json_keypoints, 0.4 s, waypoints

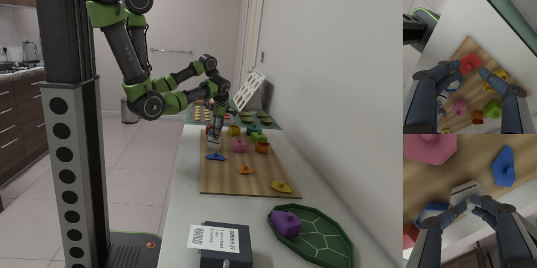R 454 133 923, -8 -11 -99, -41 -90 14, 5, tips 0 -13 144, 12 9 146, -12 9 146. L 435 373 988, -9 -6 -99, 81 57 -11, 31, tips 0 25 146, 12 -23 147, -12 -23 146. Base. Camera 364 -1033 1353, 2 94 -35, 100 0 6
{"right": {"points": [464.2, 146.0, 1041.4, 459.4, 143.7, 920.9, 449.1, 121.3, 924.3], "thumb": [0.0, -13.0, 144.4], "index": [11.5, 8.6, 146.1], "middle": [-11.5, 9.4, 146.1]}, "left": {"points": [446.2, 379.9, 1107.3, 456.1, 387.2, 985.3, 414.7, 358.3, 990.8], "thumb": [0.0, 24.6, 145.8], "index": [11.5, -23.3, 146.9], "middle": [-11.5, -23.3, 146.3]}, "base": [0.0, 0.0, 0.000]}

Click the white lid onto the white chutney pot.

{"right": {"points": [463.1, 145.7, 1019.9, 457.5, 141.5, 899.7, 449.2, 123.5, 902.4], "thumb": [0.0, -5.9, 141.7], "index": [11.5, 3.4, 144.0], "middle": [-11.5, 2.6, 143.3]}, "left": {"points": [445.9, 379.9, 1107.4, 455.9, 387.3, 985.3, 414.4, 358.3, 990.8], "thumb": [0.0, 25.0, 145.8], "index": [11.5, -23.2, 146.9], "middle": [-11.5, -23.5, 146.2]}, "base": [-0.3, 0.3, 0.000]}
